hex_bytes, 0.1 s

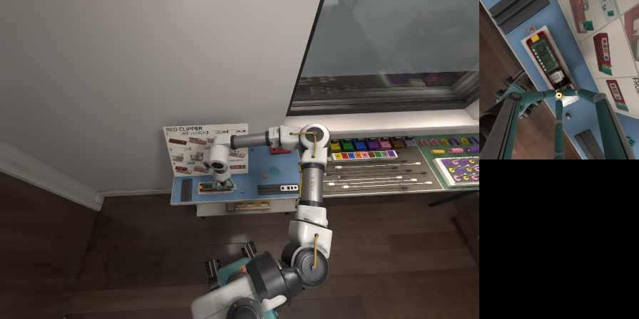R -79 951 382, 2 100 -1, 83 -1 56, 16, tips 0 -14 199, 13 7 200, -13 7 199. Base. Head -22 60. Camera 1016, 0 87 49, 100 0 0

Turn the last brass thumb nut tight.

7FD80D7F77EC80D57FE7B800800800800800800800800800800800800800800
